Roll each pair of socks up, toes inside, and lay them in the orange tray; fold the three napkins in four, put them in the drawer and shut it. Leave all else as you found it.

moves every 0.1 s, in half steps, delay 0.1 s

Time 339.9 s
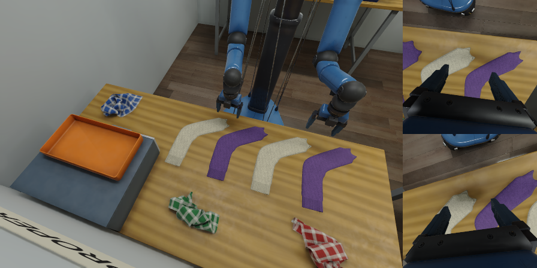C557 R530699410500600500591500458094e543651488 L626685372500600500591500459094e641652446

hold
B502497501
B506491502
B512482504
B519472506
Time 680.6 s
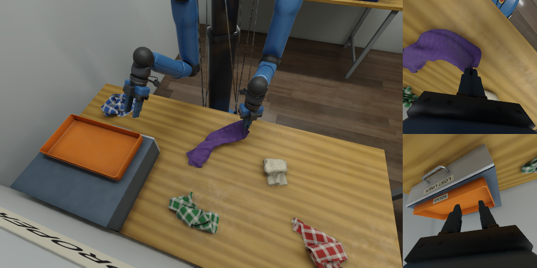C557 R424658379463579451580500439040e483663457 L549695384494599489599507514005e582662460

L537538502510504495500
L536540504508504494500
L536542504507504496500
L536542504506502502500
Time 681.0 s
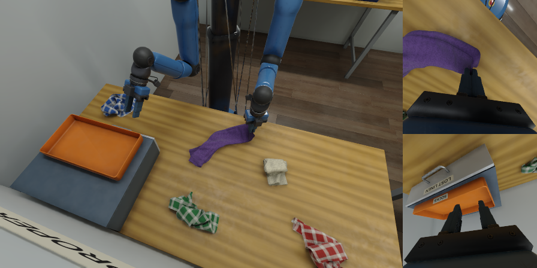C557 R424658379463579451580500439040e483663457 L557704385498600496599502511005e584662460

L536542504504502507500
L534536504501502511500
L530528503501502513500
L522520502499500512500
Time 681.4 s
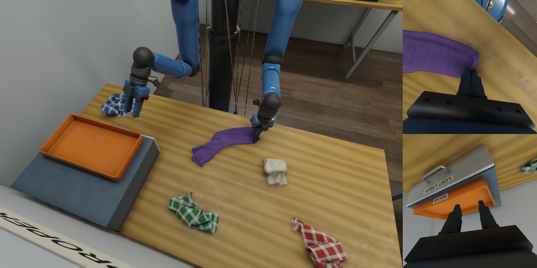C557 R424658379463579451580500439040e483663457 L565712385492600499599508510005e586663463

L512512501500500508500
L506504502499500504500
hold
L500500500
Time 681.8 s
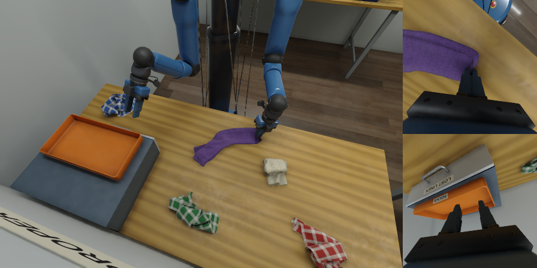C557 R424658379463579451580500439040e483663457 L567715386486599499599514510005e587663465

hold
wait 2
L498498499501502498500
L498496499502502494500
L496492501501504488500
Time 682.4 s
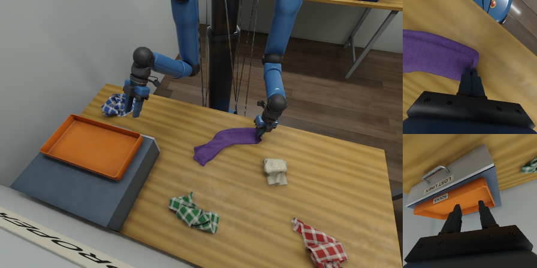C557 R424658380463579451580500439040e483663457 L567715386487599499599513509005e587663465

L492488500501504482500
L487488501502506478500
L484490499503506476500
L481492501501506475500
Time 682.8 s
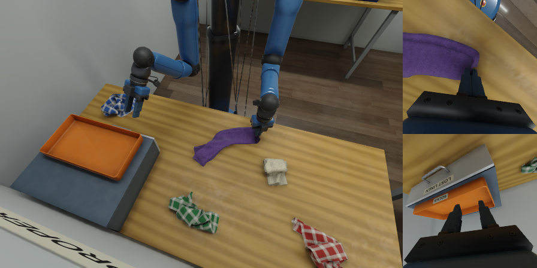C557 R424658380463579451580500439040e483663457 L565713386502600501600498505005e585663463

L479494500501506475500
L477500502501506475500
L475504501500504477500
L475508501500504479500
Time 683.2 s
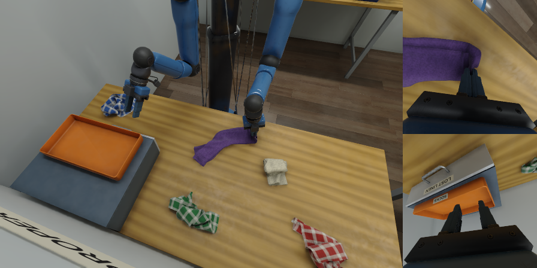C557 R424658379463579451580500439040e483663457 L560712386521598501598479501005e582662458

L477510500501504482500
L481512501501502484500
L484512499500502485500
L487510501501502490500
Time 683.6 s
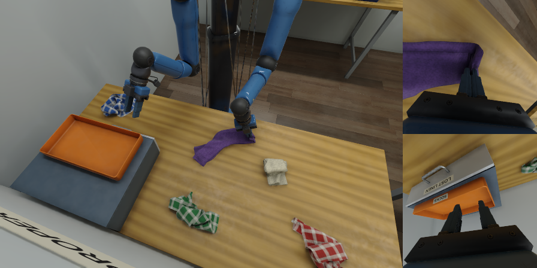C557 R424658379463579451580500439040e483663457 L555714386534594500594466499005e577661454

L494504500499500496500
L498502501
L499500502500500500500
L500500500
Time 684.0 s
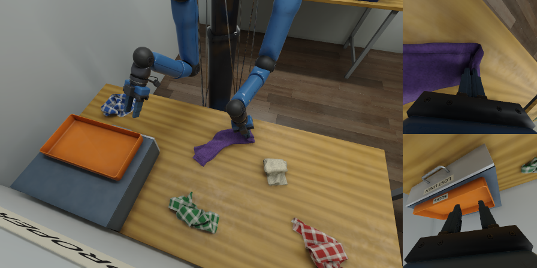C557 R424658379463579451580500439040e483663457 L554716386537593500593463499005e575660453

hold
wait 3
L500498500500500500507
L499498502499500502510
L496498501501500504505
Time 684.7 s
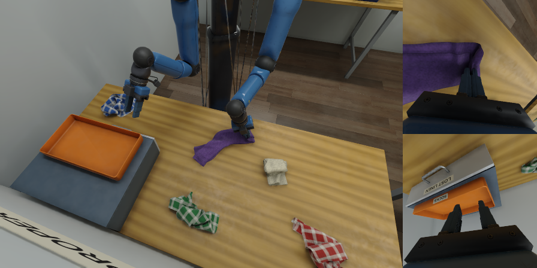C557 R424658379463579451580500439040e483663457 L554715386537593500593463499005e575660453

L494496500500500506515
L492494500499500510500
L492496500499500512513
L490496499499500512500
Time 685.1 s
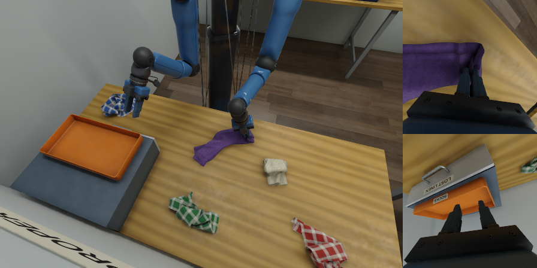C557 R424658379463579451580500439040e483663457 L552715386531595500595469499010e576660454

L487498501501500513519
L485498500500500515500
L485498500500500515507
L485498502500500515500
